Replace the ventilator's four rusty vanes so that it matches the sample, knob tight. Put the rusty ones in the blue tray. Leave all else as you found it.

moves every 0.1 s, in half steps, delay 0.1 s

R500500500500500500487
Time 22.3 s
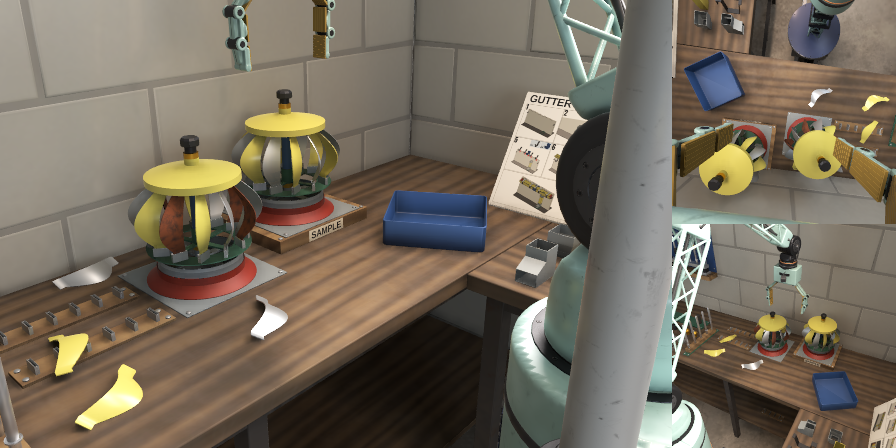C522 R470544549500600500432500427176e527405461

R490504497500504500500
R475512496500510500463
R457520494500516500500
R441528493500520500460
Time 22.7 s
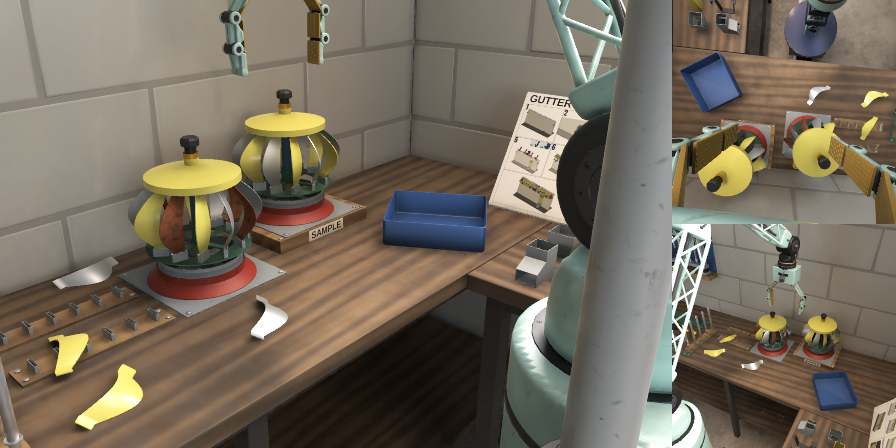C522 R467545548500600500429500430156e526405461

R433532488500522500466
R430532488500524500460
R431530489501524502471
R431530489501524502463
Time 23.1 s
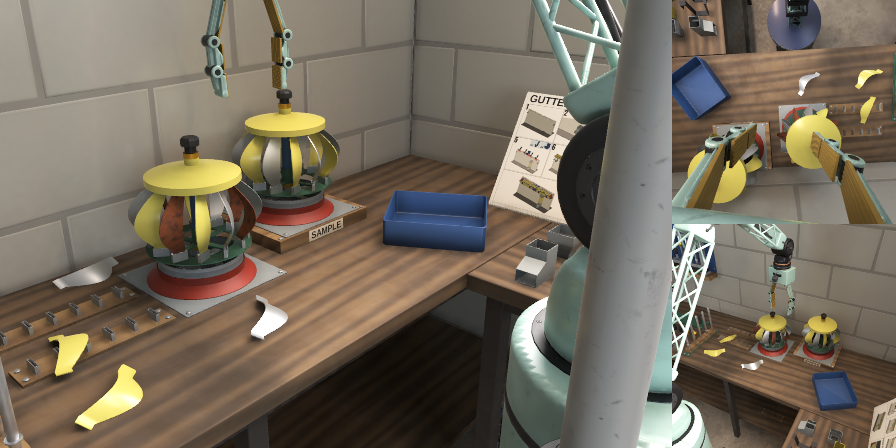C522 R453551546501600500418501443098e517410464

R431530489500524503500
R431532489500526503475
R429534489502526503500
R425536487502526503490
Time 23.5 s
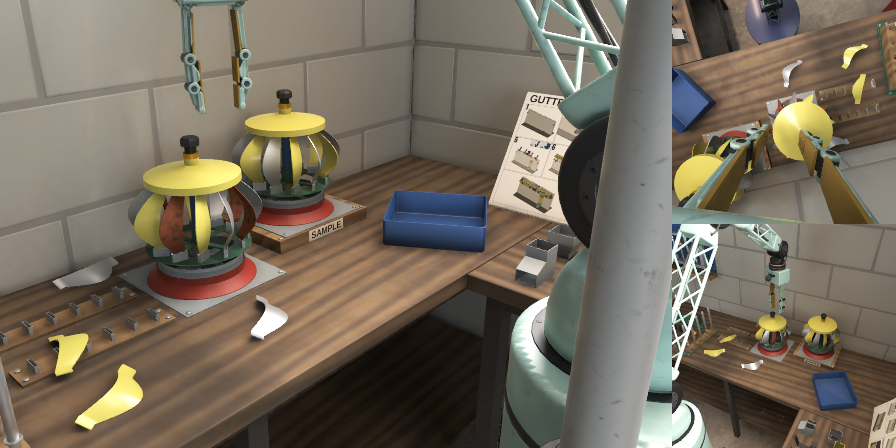C522 R439558544501600499409501459054e508415467

R433530488501524502500
R449524494500518503500
R472512495500510503500
R489504498
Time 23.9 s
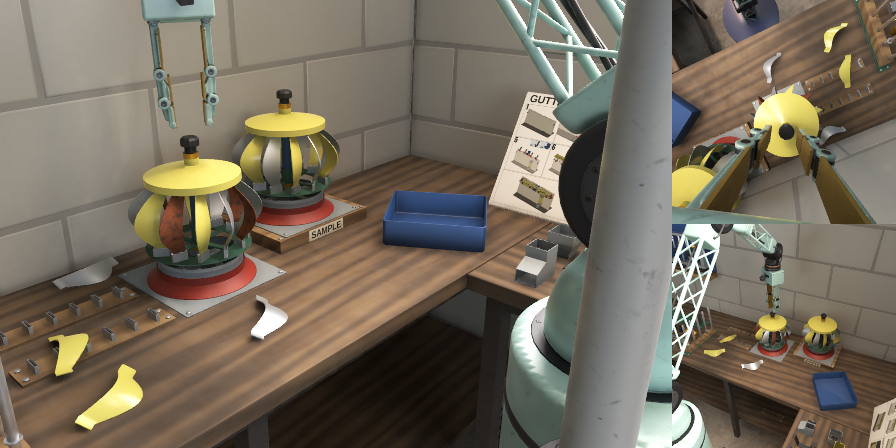C522 R426564542501600500403501474050e498421469

hold
hold
R501502502
R501512502
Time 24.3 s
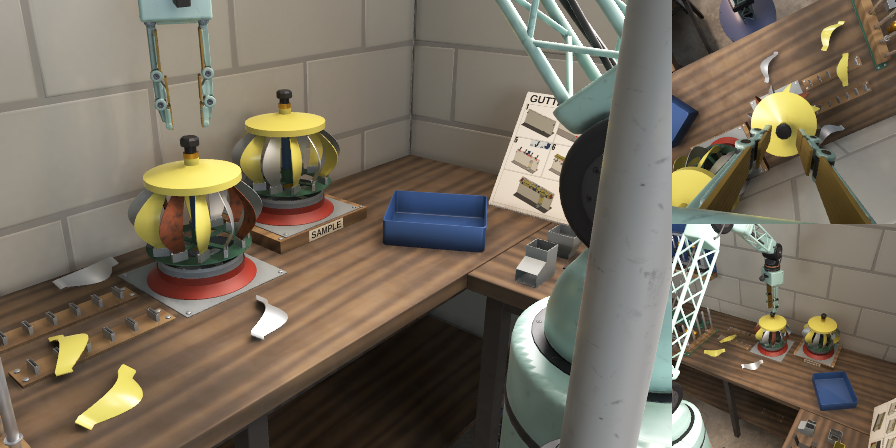C522 R426564542501600500403501474050e497422469

R500522500
R500534500
R500540500
R501540502
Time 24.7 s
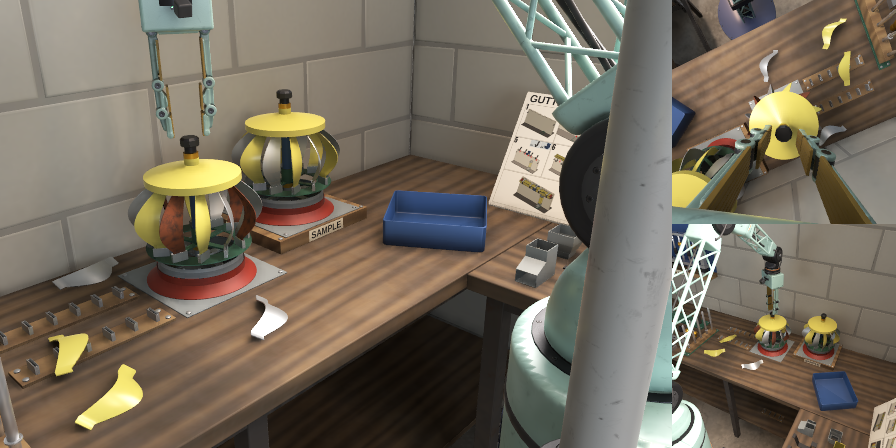C522 R426569542500600500403500474050e496423470

R503532500
R500516500501500502500
R500504500
hold
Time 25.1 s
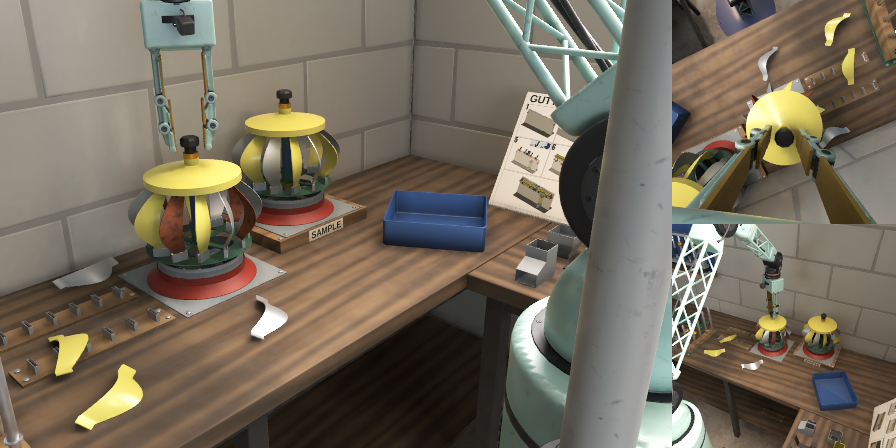C522 R426575542500600500403500474050e495425472

hold
R500500500500500500473
hold
hold
hold
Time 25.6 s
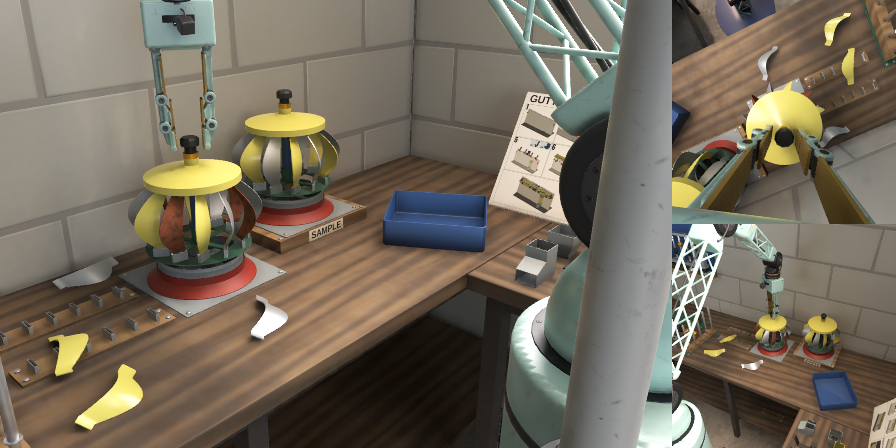C522 R426575542500600500403500474039e495425472

hold
hold
hold
hold
R500500500500466500500
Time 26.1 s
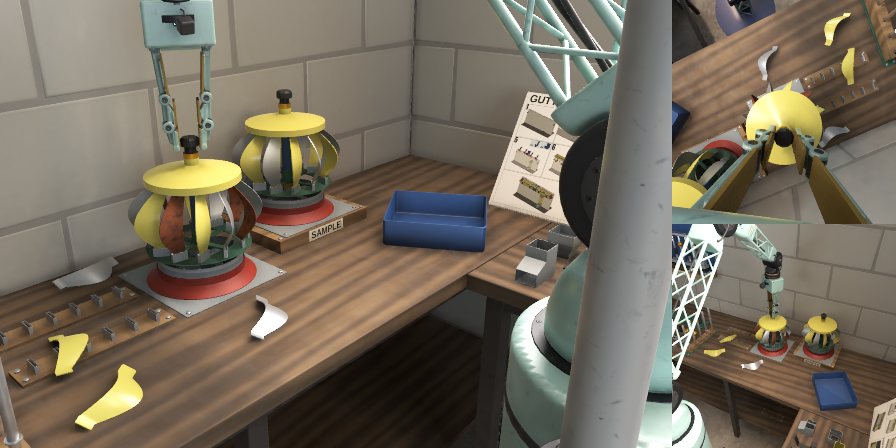C522 R426575542500600500403500474033e495425472

R500500500500434500500
R500500500500418500500
R500500500500416500500
R500500500500416500500
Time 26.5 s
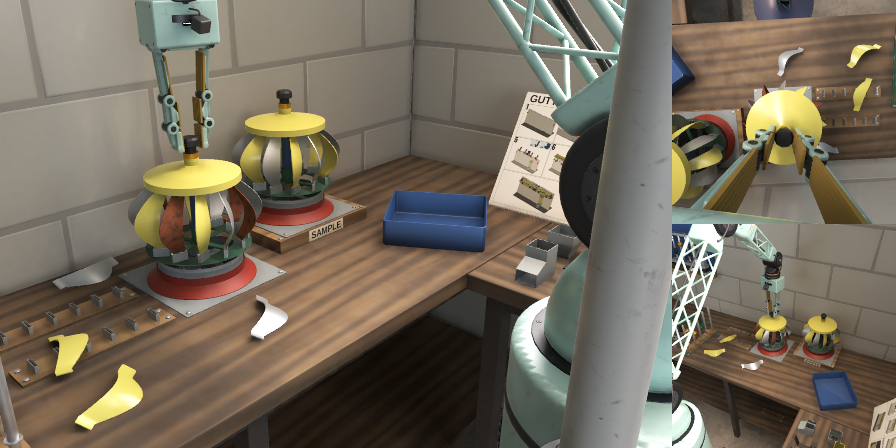C522 R426575542500600500419500441033e495425472

R500500500500416500500
R501500502500418500500
R501500502500418500500
R500500500500418500500
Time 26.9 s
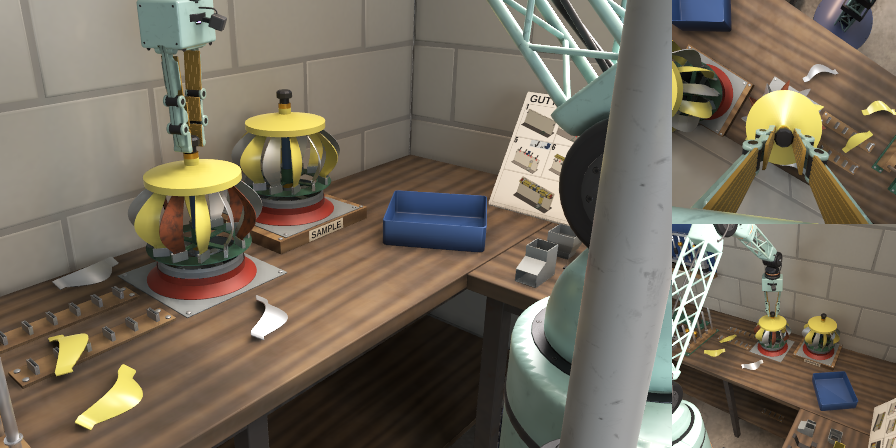C522 R426575542500600500475500403033e495425472

R500500500500416500500
R500500500500416500500
R501500502500418500500
R501500502500418500500
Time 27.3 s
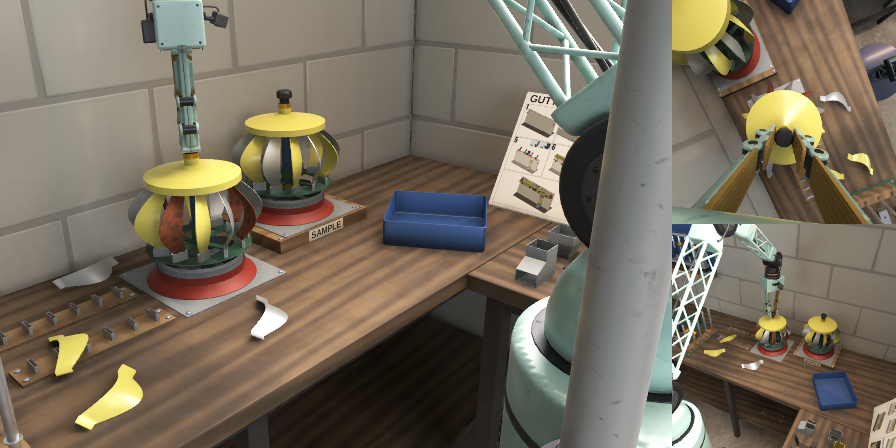C522 R426575542500600500535500406033e495425472

R501500502500418500500
R500500500500418500500
R500500500500416500500
R501500502500416500500
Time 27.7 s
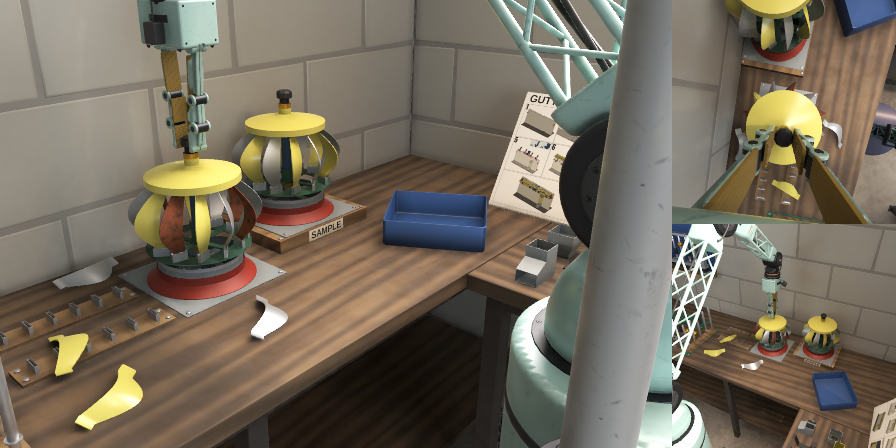C522 R426575542500600500581500442033e495425472

R501500502500418500500
R501500502500418500500
R500500500500418500500
R500500500500418500500
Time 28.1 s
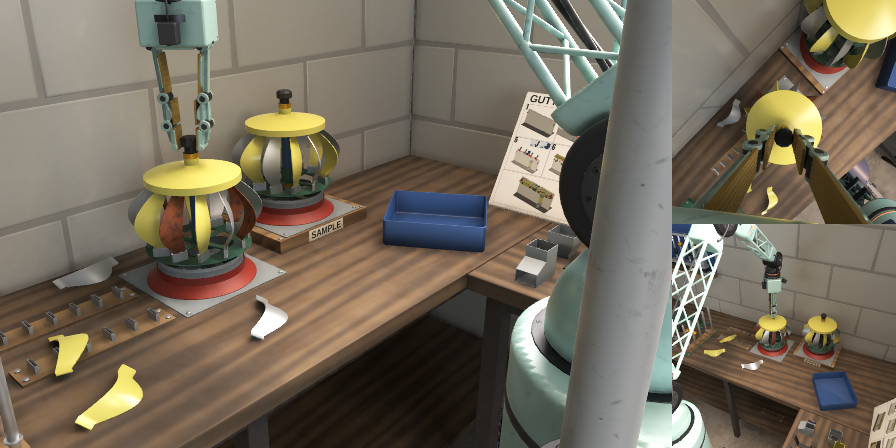C522 R426574542500600500600500499033e495425472

R501500502500416500500
R501500502500422500500
R501500502500450500500
hold
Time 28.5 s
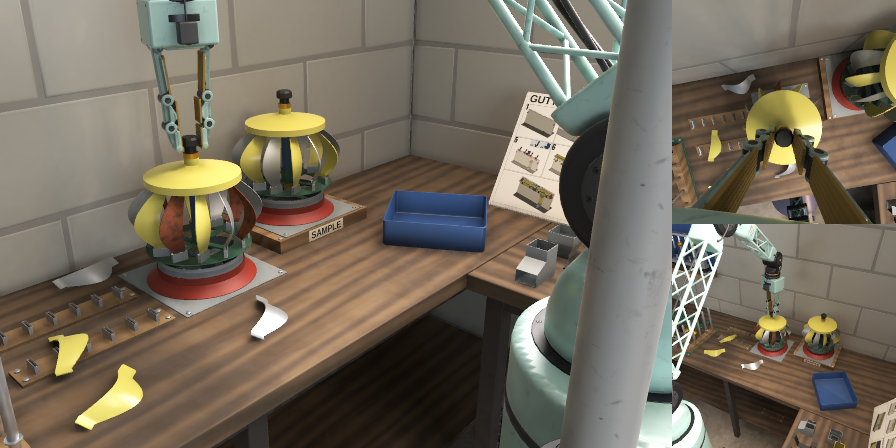C522 R426574542500600500585500553033e495425472

hold
hold
R500500500500502500510
R500500500500502500509
hold
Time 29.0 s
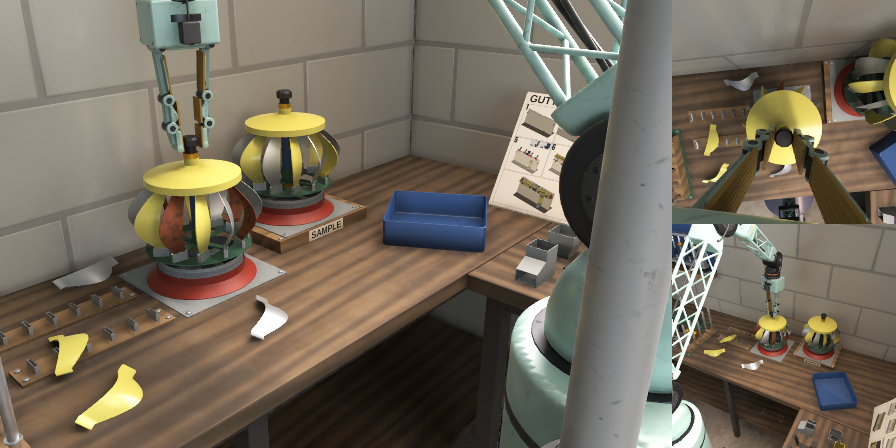C522 R426574542500600500583500555034e495425472

R500500500500500500500
hold
hold
R500500500500518500500
R500500500500552500500
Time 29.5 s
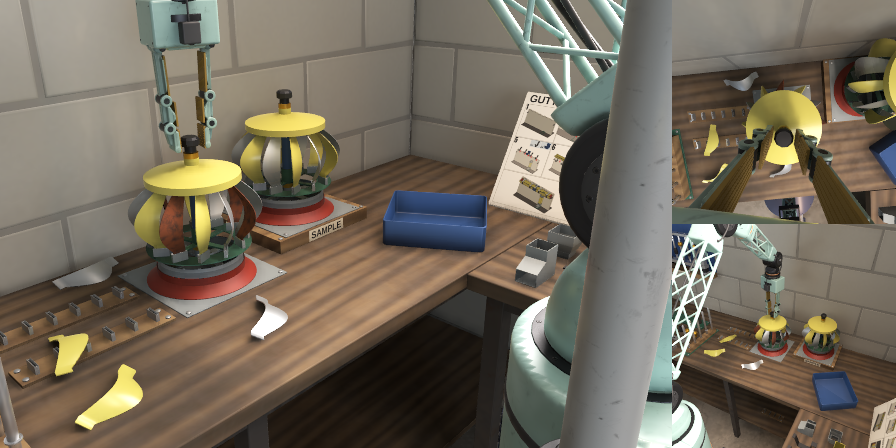C522 R426574542500600500583500555043e495425472

R500500500500578500500
R500500500500586500500
R500500500500586500500
R500500500500586500500
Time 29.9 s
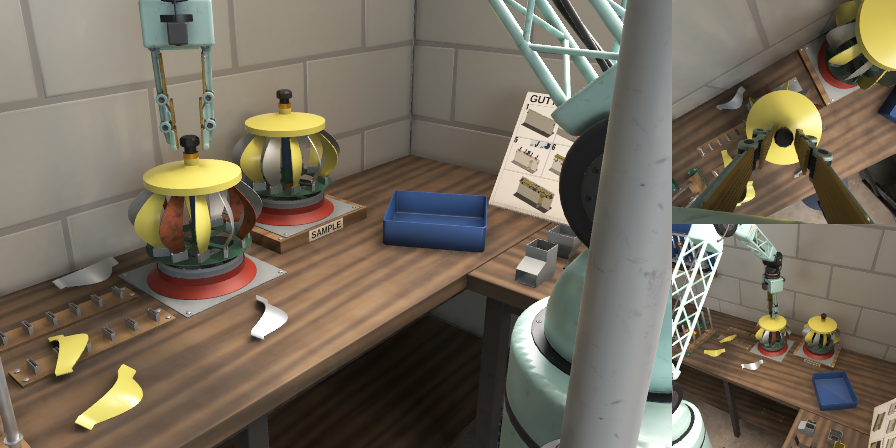C522 R426574542500600500599500511042e495425472

R500500500500586500500
R500500500500586500500
R500500500500586500500
R500500500500586500500
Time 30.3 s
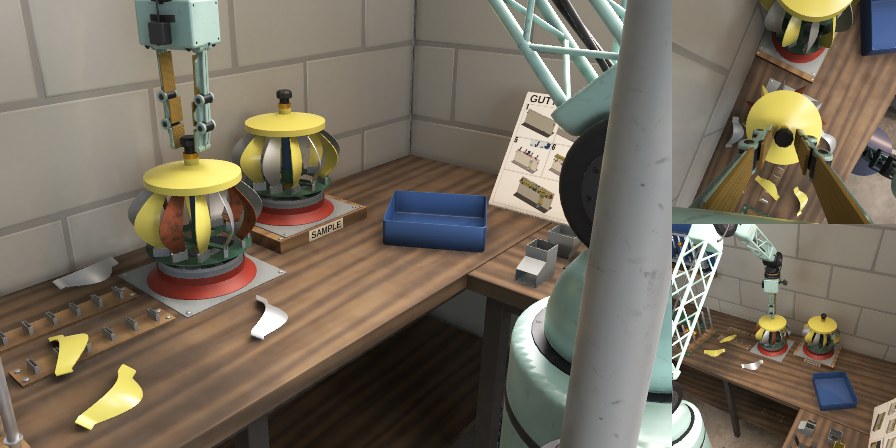C522 R426574542500600500587500450042e495425472

R500500500500584500500
R500500500500584500500
R500500500500586500500
R500500500500586500500
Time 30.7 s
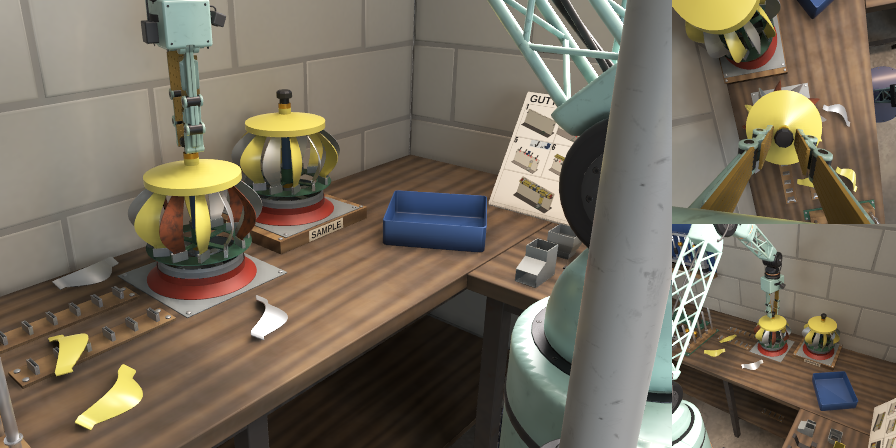C522 R426574542500600500542500409042e495425472

R500500500500586500500
R500500500500584500500
R500500500500584500500
R500500500500586500500
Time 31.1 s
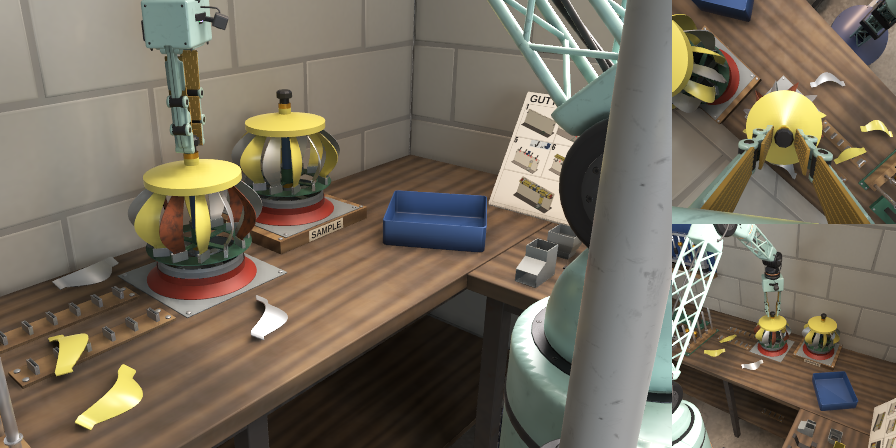C522 R426574542500600500480500402042e495425472

R500500500500586500500
R500500500500586500500
R500500500500584500500
R500500500500584500500
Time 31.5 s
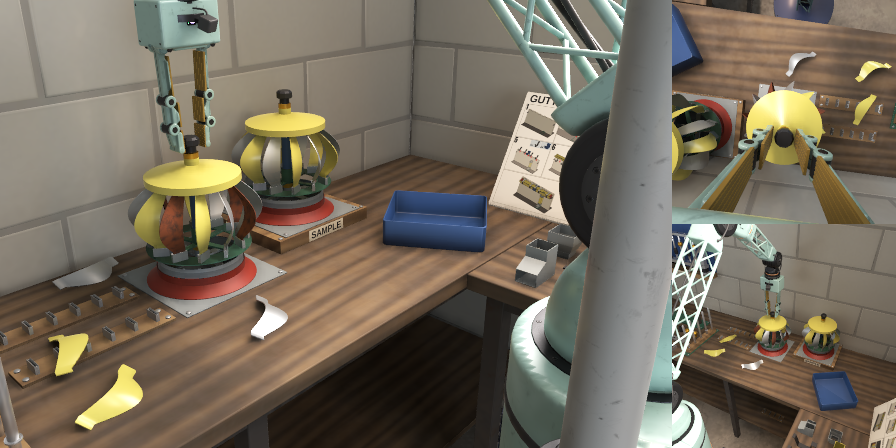C522 R426574542500600500426500432042e495425472

R500500500500586500500
R498500501500586500500
R498500501500586500500
R500500500500586500500
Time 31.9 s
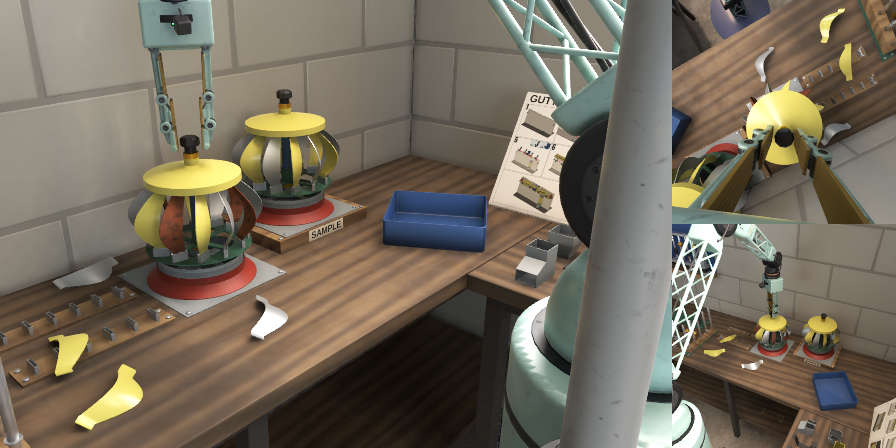C522 R426574542500600500401500488042e495425472

R502500499500584500500
R500500500500584500500
R500500500500586500500
R500500500500586500500
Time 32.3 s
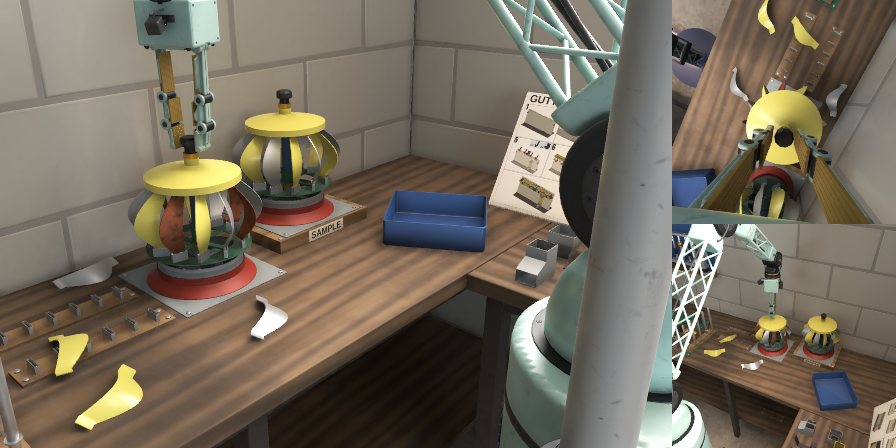C522 R426574542501600500409500541042e495425472

R500498500501586502500
R500500500501586502500
R500500500500586500500
R500500500500586500500
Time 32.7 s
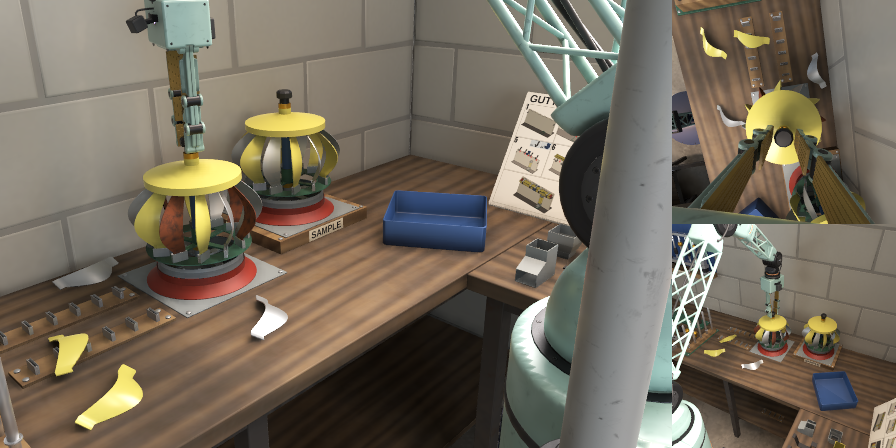C522 R426574542500600500457500590043e495425472

R500500500500586500500
R500500500500572500500
R500500500500540500500
R500500500
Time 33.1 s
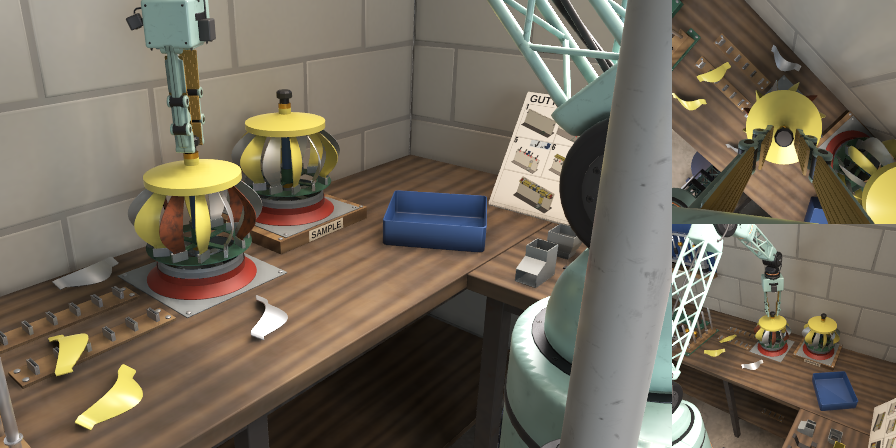C522 R426574542500600500515500599043e495425472

hold
R500500500500498500480
hold
R500500500500500500500
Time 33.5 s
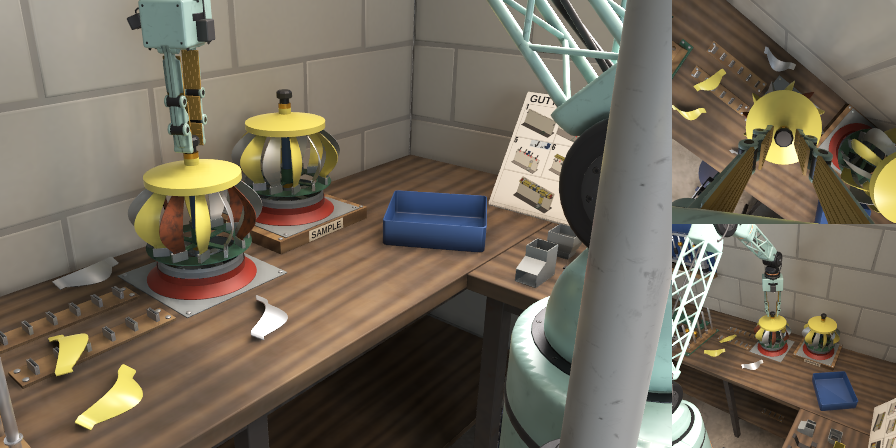C522 R426574542500600500521500598043e495425472

hold
hold
hold
R500500500500488500500
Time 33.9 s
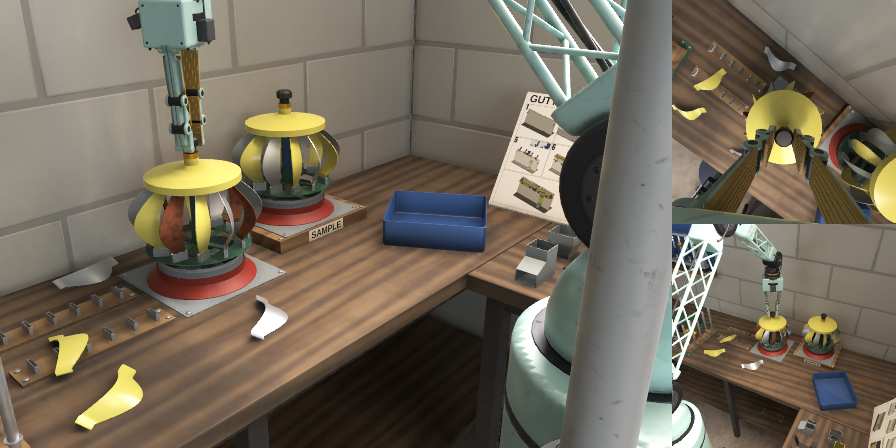C522 R426574542500600500521500598033e495425472

R500500500500456500500
R500500500500426500500
R498500501500414500500
R500500500500414500500
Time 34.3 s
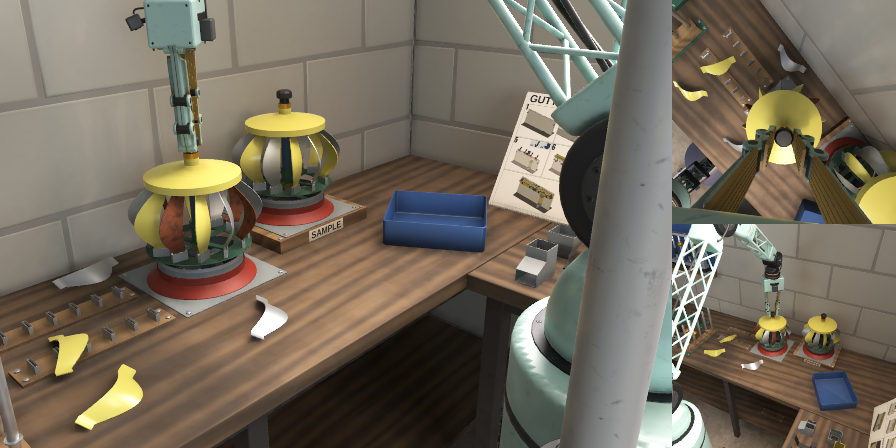C522 R426574542500600500492500600033e495425472

R500500500500414500500
R500500500500414500500
R500500500500414500500
R500500500500414500500
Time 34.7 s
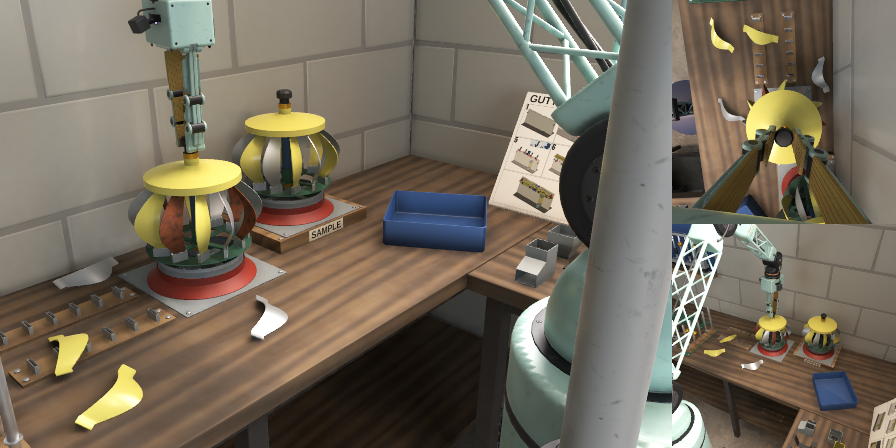C522 R426574542500600500435500576033e495425472

R500500500500416500500
R500500500500416500500
R500500500500414500500
R500500500500414500500
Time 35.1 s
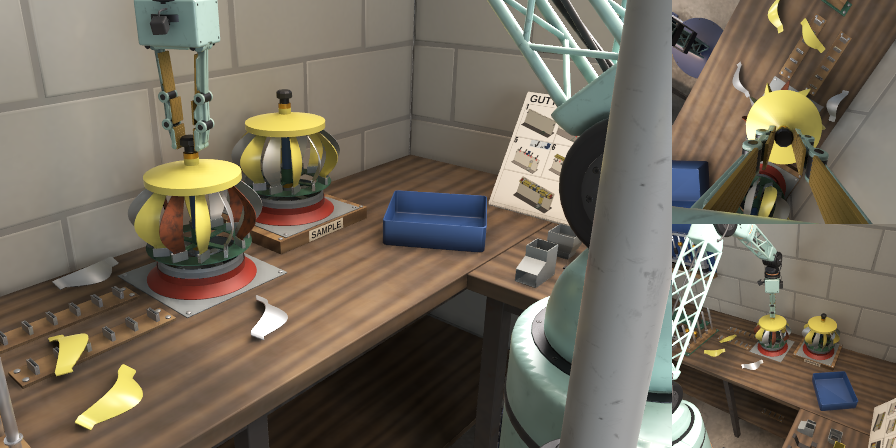C522 R426574542500600500403500524033e495425472

R500500500500414500500
R500500500500414500500
R500500500500414500500
R500500500500416500500
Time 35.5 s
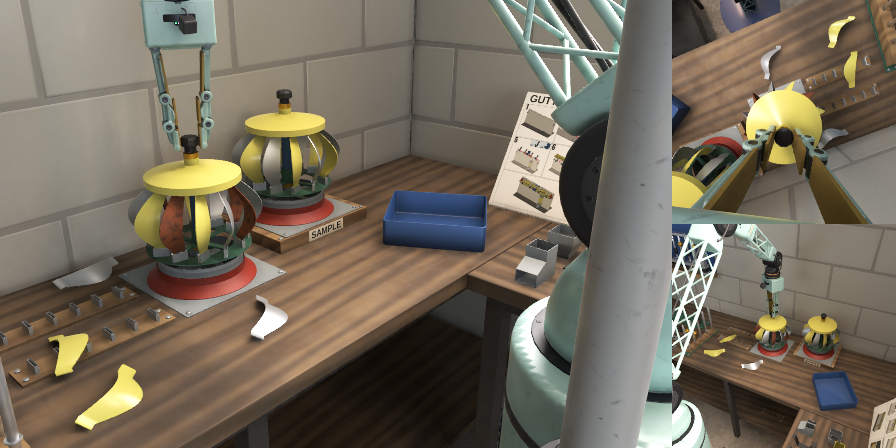C522 R426574542500600500407500462033e495425472

R500500500500416500500
R500500500500414500500
R500500500500414500500
R500500500500414500500
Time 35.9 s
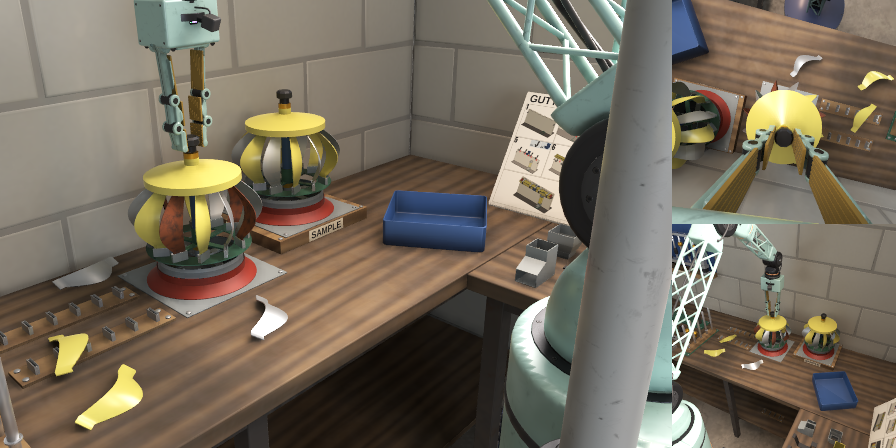C522 R426574542500600500447500415033e495425472

R501500502500414500500
R501500502500414500500
R501500502500416500500
R500500500500416500500
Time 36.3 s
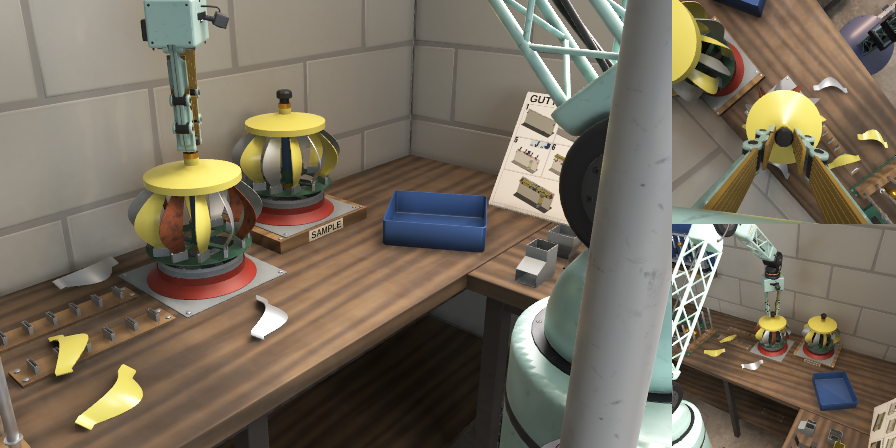C522 R426574542500600500507500400033e495425472

R501500502500414500500
R501500502500414500500
R501500502500414500500
R501500502500414500500
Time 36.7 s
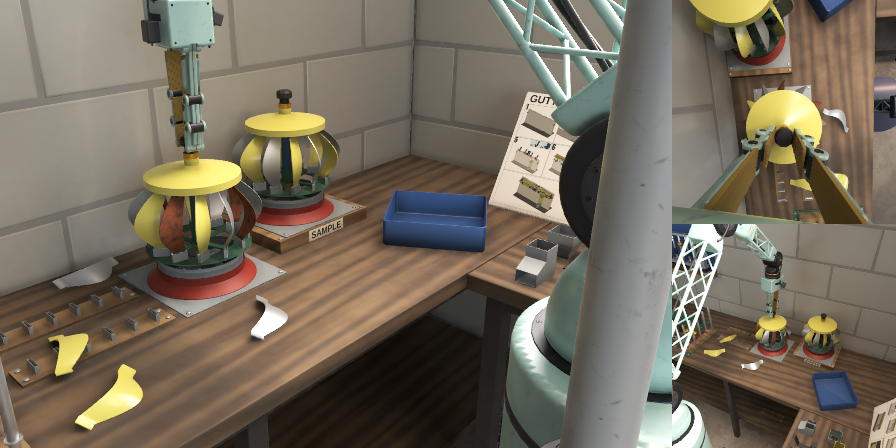C522 R426574542500600500558500418033e495425472

R501500502500414500500
R501500502500414500500
R501500502500414500500
R501500502500414500500
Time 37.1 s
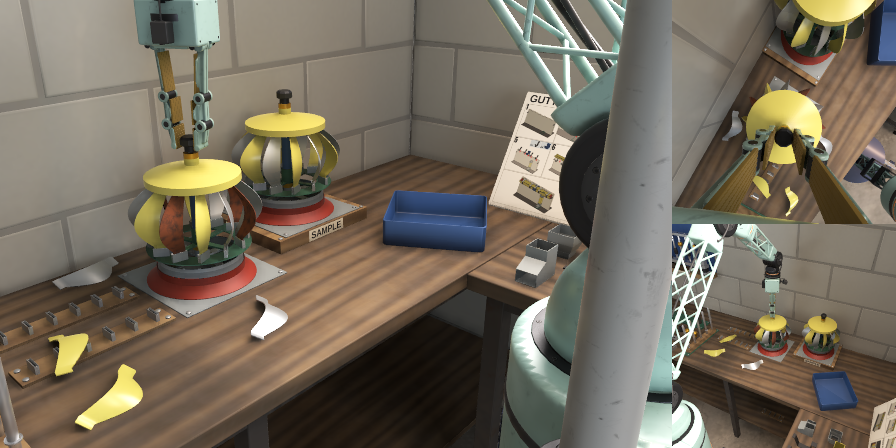C522 R426574542500600500597500475033e495425472

R501500502500414500500
R501500502500416500500
R501500502500424500500
R501500502500452500500
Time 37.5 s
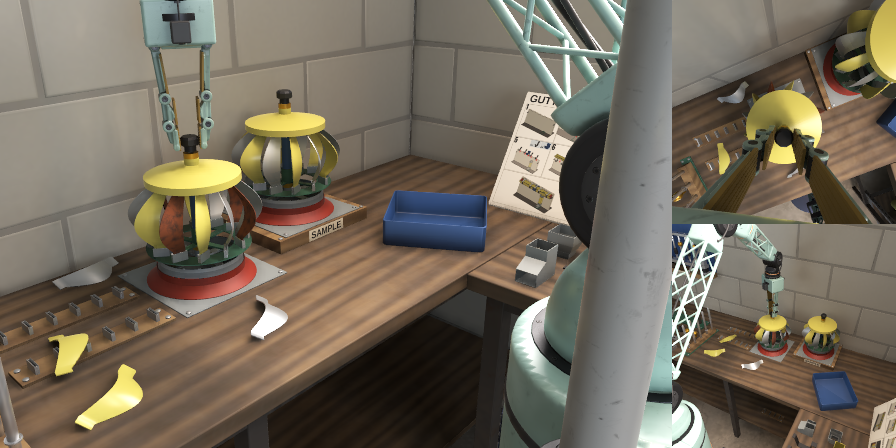C522 R426574542500600500593500536033e495425472

hold
hold
R500500503500500500510
R500500503500500500509
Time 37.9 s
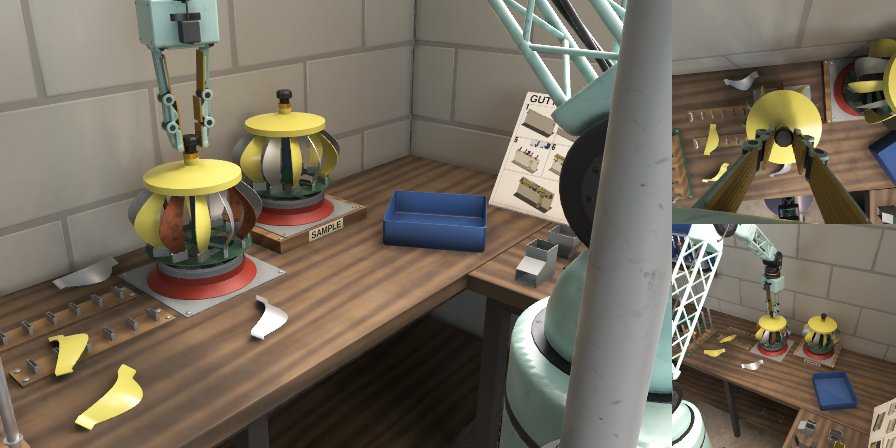C522 R426574542500600500583500555033e495425472

hold
hold
R500500497500502500500
R500500497500522500500
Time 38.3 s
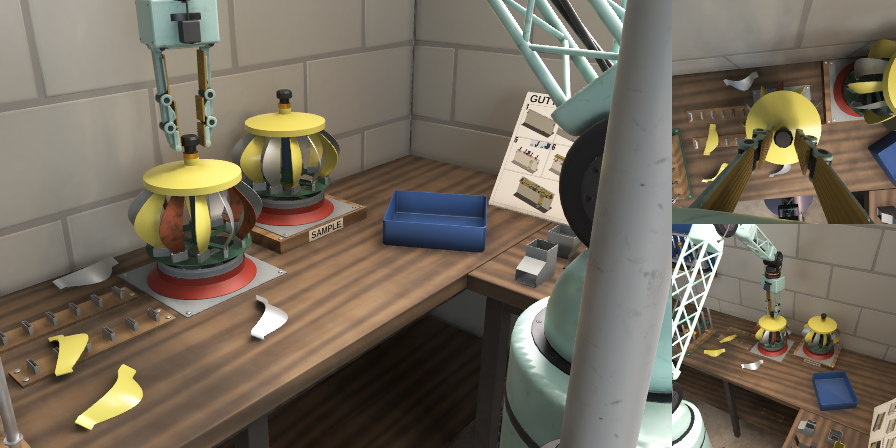C522 R426574543500600500583500556043e495425472

R500500500500556500500
R500500500500580500500
R500500500500586500500
R500500500500586500500
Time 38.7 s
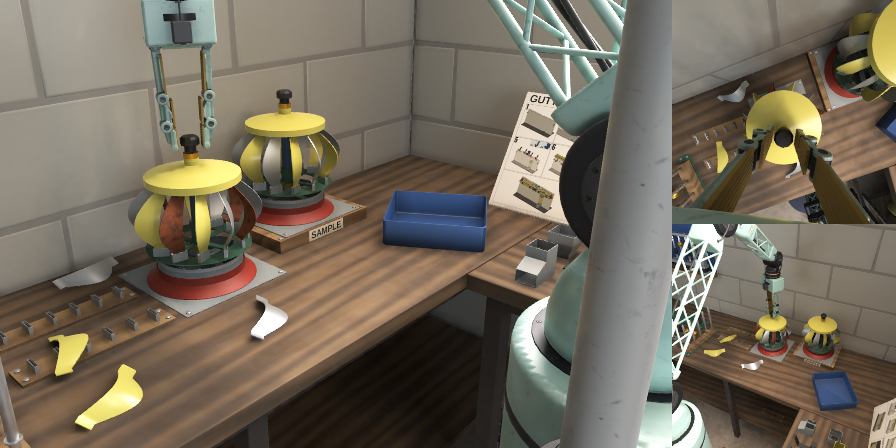C522 R426574543500600500597500524043e495425472

R500500500500586500500
R500500500500586500500
R500500500500584500500
R500500500500584500500
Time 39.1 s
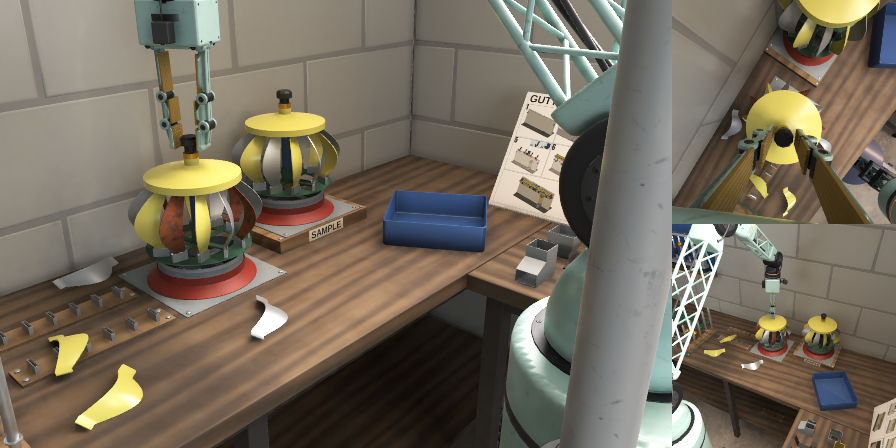C522 R426574542500600500593500463043e495425472

R500500500500586500500
R500500500502586499500
R500500500502586499500
R498500501500584500500
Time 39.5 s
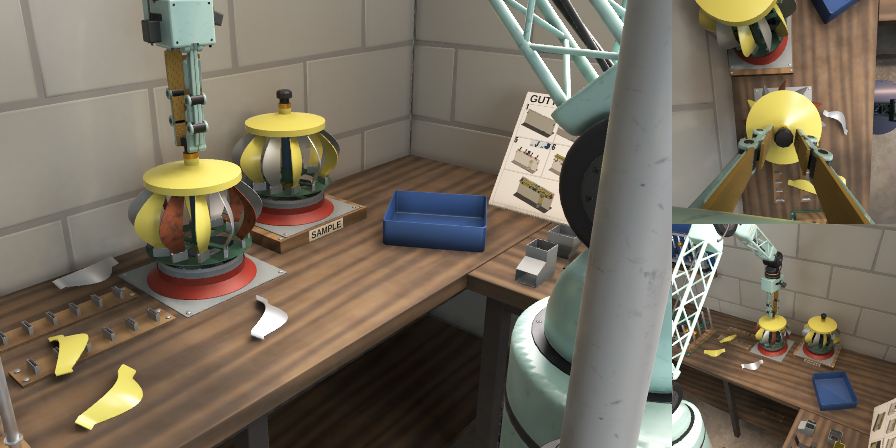C522 R426574542500600500553500416043e495425472

R500500500500586500500
R500500500500586500500
R500500500500584500500
R500500500500584500500
